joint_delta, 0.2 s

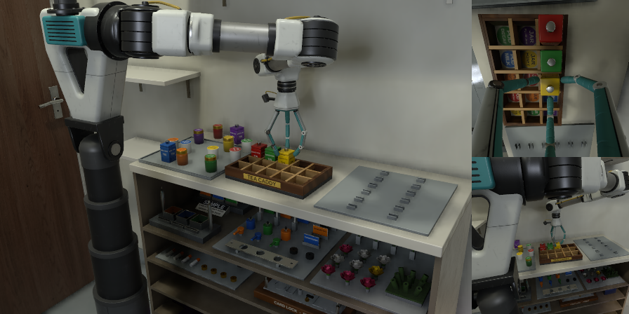R joints 82 63 -102 115 78 -74 89, 503 -317 77, 0 0 -100, 82 -57 0, 52, tips 0 -33 199, 28 17 199, -27 15 199. Torso joints 499. Base. Camera -754 -974 604, 77 53 -36, 55 -83 -4

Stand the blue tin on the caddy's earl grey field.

R511505508510511485501501t500500500i500500500m499501500 B500500500
